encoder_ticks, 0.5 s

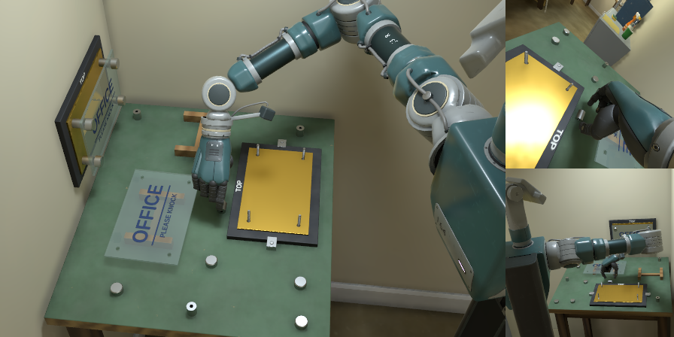R joints 46 87 -70 98 124 -54 -81, 403 -362 895, 0 0 -100, 31 95 0, 24, tips 15 20 125, 16 74 125, 6 44 74, -10 40 66, -22 39 60. Torso joints 743. Base. Camera 526 503 1919, -15 -67 -73, -98 20 1
2577,3033,1246,3160,3461,1436,1127,24,15,20,125,16,74,125,6,44,74,-10,40,66,-22,39,60,743,0,0,2048

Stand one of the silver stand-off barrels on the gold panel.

2560,3015,1237,3146,3461,1457,1106,16,15,26,125,15,70,125,6,44,74,-10,40,66,-21,39,60,743,0,0,2048
